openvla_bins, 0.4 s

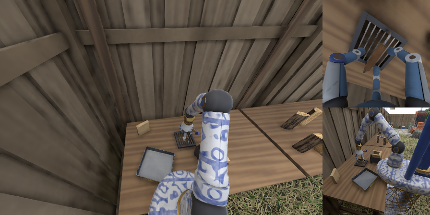R 191 216 860, 1 74 67, -99 12 -12, 59, tips 0 -38 146, 33 19 146, -33 19 147. Base. Camera 813, 0 -74 -67

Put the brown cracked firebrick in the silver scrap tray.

128 108 110 128 138 137 104 128 128 128 128 128 128 128 128 128 128 128 128
